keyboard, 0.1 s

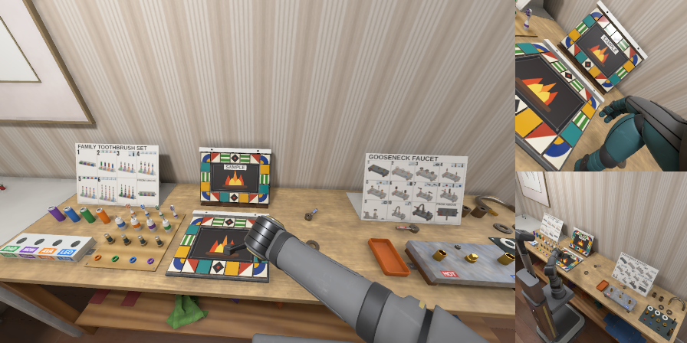R 10 463 301, -1 100 0, 8 0 100, 70, tips 13 -2 104, 18 81 105, 3 80 105. Base. Camera 615, 0 55 83, 100 0 0

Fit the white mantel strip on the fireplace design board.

esc
